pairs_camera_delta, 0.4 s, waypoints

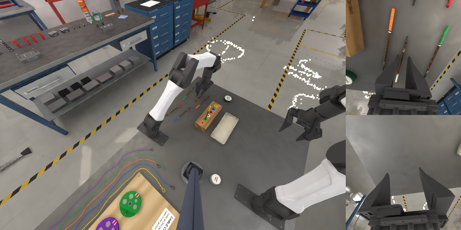R 560 95 554, -5 54 84, -80 -53 29, 75. L 182 -135 807, -2 61 79, -77 -51 37, 24. Camera 632, 0 -54 -84

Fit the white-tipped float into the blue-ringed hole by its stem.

R: position x=+0 y=+0 z=+0 | L: position x=+2 y=+6 z=+13 rotation rx=+0.3 ry=+0.7 rz=+0.9
